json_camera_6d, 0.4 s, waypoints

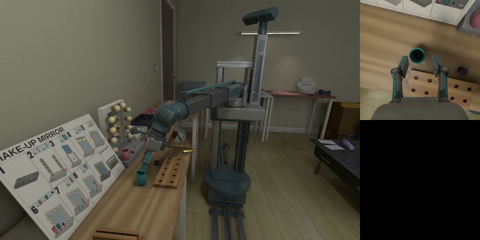R -148 182 781, -43 87 23, -10 -30 95, 53. Base. Camera 492, 1 -96 -29
{"arm": {"position": [-0.148, 0.182, 0.781], "rotation": [-0.896, -0.386, -0.220, -0.105, -0.299, 0.949], "gripper": 0.053}, "base": [0.000, 0.000, 0.000]}

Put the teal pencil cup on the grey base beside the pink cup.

{"arm": {"position": [-0.159, 0.225, 0.786], "rotation": [-0.893, -0.391, -0.224, -0.105, -0.304, 0.947], "gripper": 0.053}, "base": [0.000, 0.000, 0.000]}
